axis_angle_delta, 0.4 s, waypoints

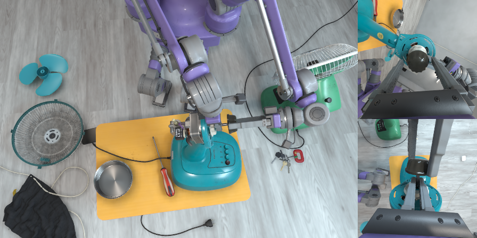R 451 244 726, -6 27 -96, 97 23 0, 8. L 441 286 739, 22 -94 -27, 55 -11 83, 77. Camera 810 194 1548, -39 -9 -92, -22 97 0

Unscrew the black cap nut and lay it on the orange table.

right position: -0.1 0.0 0.0; rotation: -0.65 0.29 -0.70 0.4; gripper: 0.0
left position: 0.0 0.0 0.0; rotation: -0.53 0.72 0.45 0.2; gripper: 3.9
